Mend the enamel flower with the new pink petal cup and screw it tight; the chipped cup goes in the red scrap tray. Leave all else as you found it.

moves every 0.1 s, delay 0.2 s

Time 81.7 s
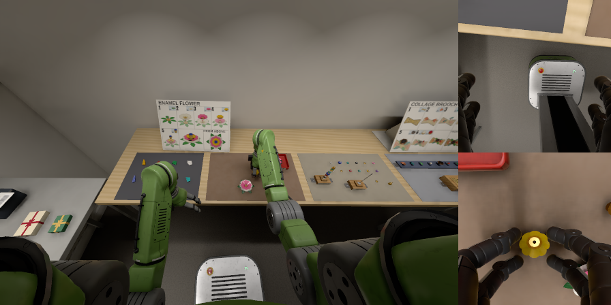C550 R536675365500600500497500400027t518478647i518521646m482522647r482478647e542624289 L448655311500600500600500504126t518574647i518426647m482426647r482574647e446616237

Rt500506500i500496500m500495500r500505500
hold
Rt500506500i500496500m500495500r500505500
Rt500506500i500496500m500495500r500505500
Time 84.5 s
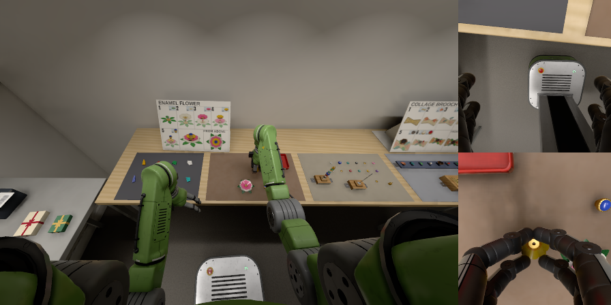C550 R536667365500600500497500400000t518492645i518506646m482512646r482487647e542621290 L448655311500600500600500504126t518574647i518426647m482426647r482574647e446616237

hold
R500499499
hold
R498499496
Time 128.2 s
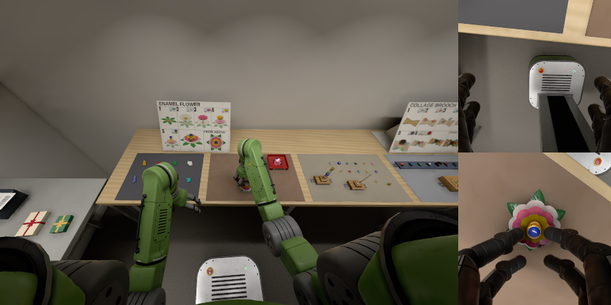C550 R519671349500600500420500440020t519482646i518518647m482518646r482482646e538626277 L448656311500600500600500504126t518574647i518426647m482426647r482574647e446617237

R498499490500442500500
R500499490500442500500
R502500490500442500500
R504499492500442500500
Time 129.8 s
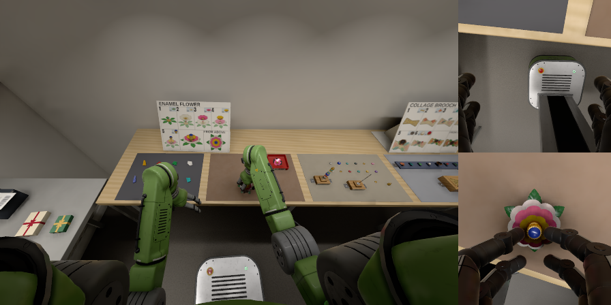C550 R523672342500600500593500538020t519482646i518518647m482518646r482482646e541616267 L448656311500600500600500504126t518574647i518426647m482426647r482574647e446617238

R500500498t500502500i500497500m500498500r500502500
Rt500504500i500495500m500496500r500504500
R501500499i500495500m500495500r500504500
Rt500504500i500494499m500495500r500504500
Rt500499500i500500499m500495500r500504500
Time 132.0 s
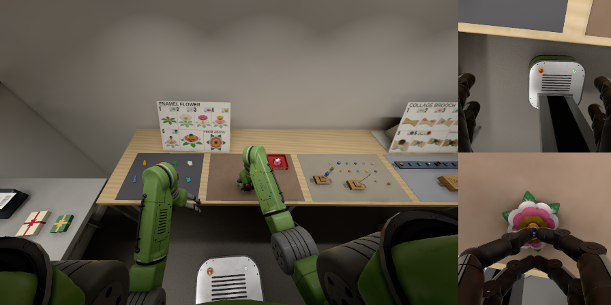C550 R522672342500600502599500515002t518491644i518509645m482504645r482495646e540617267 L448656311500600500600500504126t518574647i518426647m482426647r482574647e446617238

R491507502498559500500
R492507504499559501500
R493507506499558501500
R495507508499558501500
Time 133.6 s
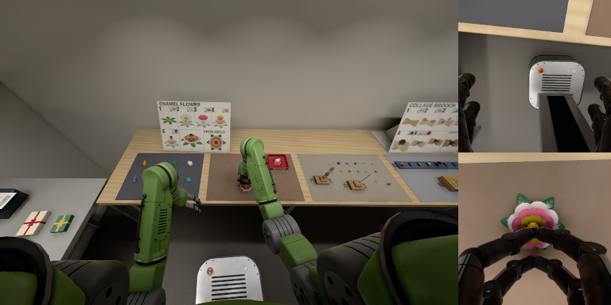C550 R522672351499600499401499514002t519491643i518509645m482504645r482495645e538629279 L448656311500600500600500504126t518574647i518426647m482426647r482574647e446617238

R510507493500559500500
R508507491500559500500
R506507490500559499500
R504507489499559499500
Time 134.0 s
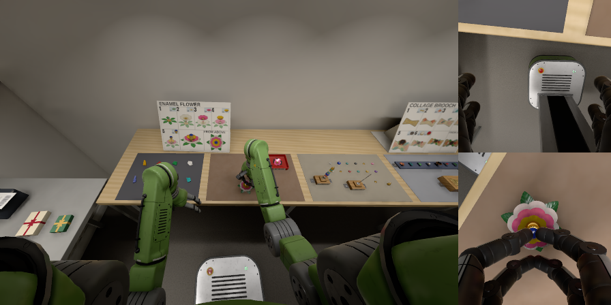C550 R526672348499600500456499590002t518491643i518509645m482504645r482495645e540633276 L448656311500600500600500504126t518574647i518426647m482426647r482574647e446617238

R502507489499557499500
R501507491499546499500
R500507493499532499500
R501507495499517499500
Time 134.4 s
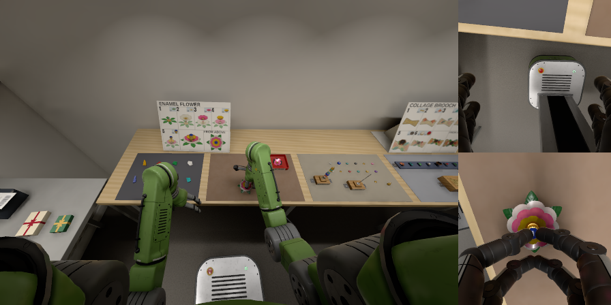C550 R526672345499600501526499596002t518491643i518509645m482504645r482495645e540635274 L448656311500600500600500504126t518574647i518426647m482426647r482574647e446617238

hold
R501507497498502499500
hold
hold
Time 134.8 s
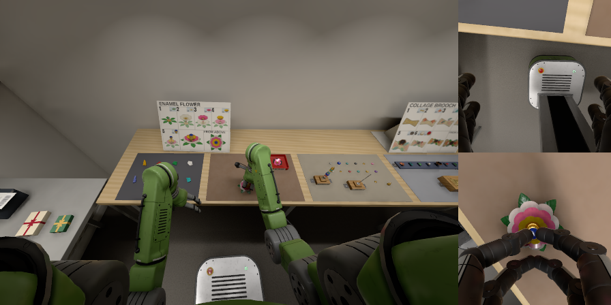C550 R526672345499600501546499589002t518491643i518509645m482504645r482495645e540636273 L448656311500600500600500504126t518574647i518426647m482426647r482574647e446617238

R501503497
R501500497
R501499498t500513493i500476486m500475484r500525484
R501500499500500499500t500500499i500495497m500497496r500504496
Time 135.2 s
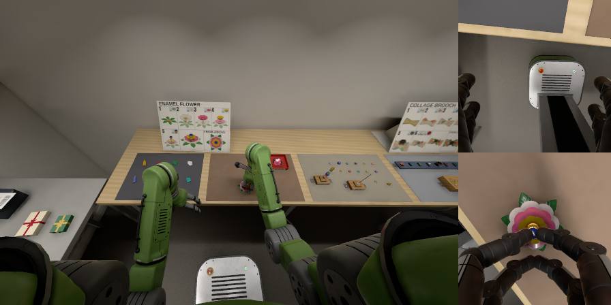C550 R526672344499600501546500589002t518491644i518509645m482504645r482495645e540636273 L448656311500600500600500504126t518574647i518426647m482426647r482574647e446617238

Rt500491503i500509501m500513501r500488501
Rt500489503i500512502m500515501r500486501
Rt500488504i500513503
Rt500495501i500506501
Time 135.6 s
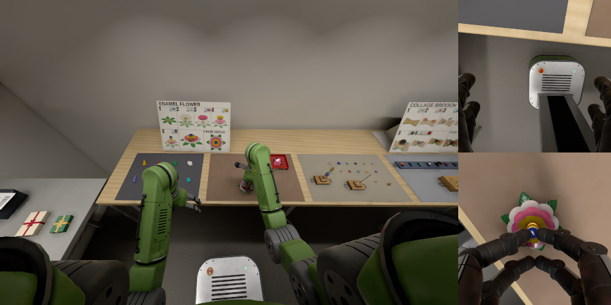C550 R526672344500600500547500588009t518487645i518511645m482510645r482490645e540636273 L448656311500600500600500504126t518574647i518426647m482426647r482574647e446617238

R500499499t500499500
R500498499t500499499i500502499m500503500r500497500
R500494499t500493500i500508500m500508500r500492500
R500488499t500490500i500510500m500511500r500489500
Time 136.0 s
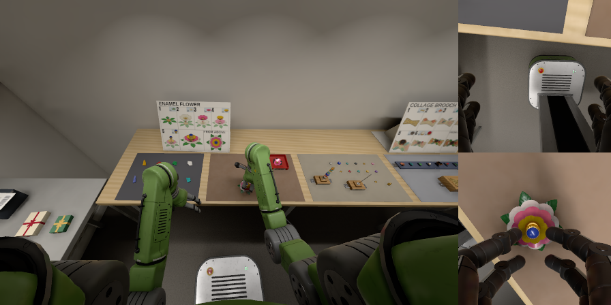C550 R526672344500600500547500589025t518479647i518520646m482520646r482480646e540636273 L448656311500600500600500504126t518574647i518426647m482426647r482574647e446617237

R501478498
R501470496m500505500r500495500
R502467492t500499500
R502468489
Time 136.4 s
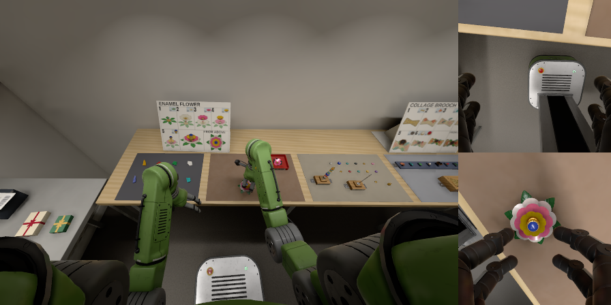C550 R526663343500600500547500588044t518469647i518530647m482530647r482470646e540629272 L448656311500600500600500504126t518574647i518426647m482426647r482574647e446617237

R502476489
R502485492
R501493496
hold
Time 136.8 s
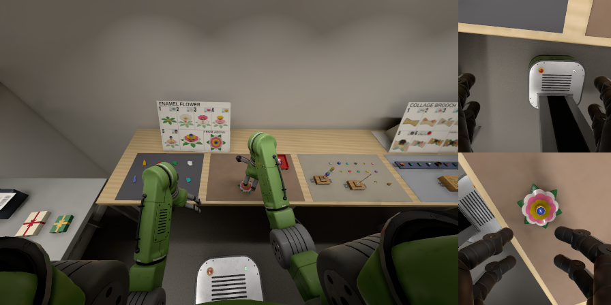C550 R527653339500600500547500589045t518469647i518530647m482530647r482470646e541619269 L448656311500600500600500504126t518574647i518426647m482426647r482574647e446617238

R500500499
hold
hold
hold
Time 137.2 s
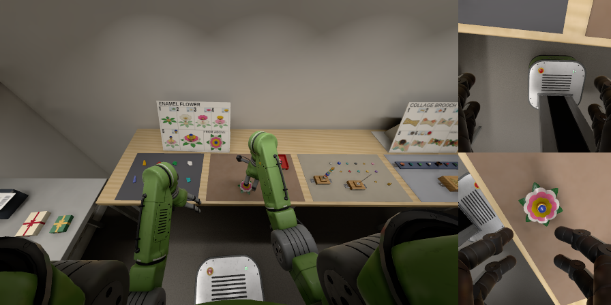C550 R527652339500600500547500588045t518469647i518530647m482530647r482470646e541618268 L448656311500600500600500504126t518574647i518426647m482426647r482574647e446617237

hold
hold
hold
hold
hold
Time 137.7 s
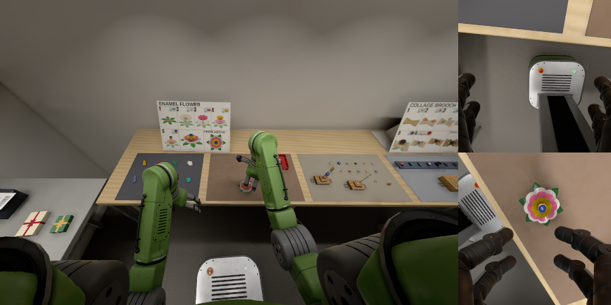C550 R527652339500600500547500588045t518469647i518530647m482530647r482470646e541618268 L448656311500600500600500504126t518574647i518426647m482426647r482574647e446617238

hold
hold
hold
hold
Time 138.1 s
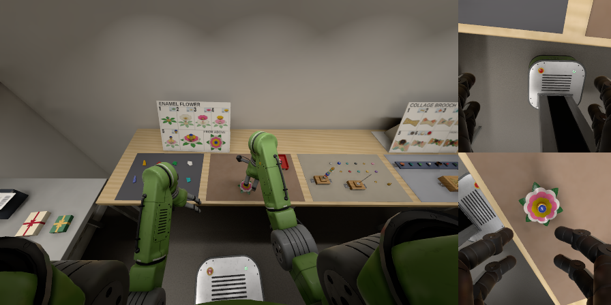C550 R527652339500600500547500588045t518469647i518530647m482530647r482470646e541618268 L448656311500600500600500504126t518574647i518426647m482426647r482574647e446617238

done
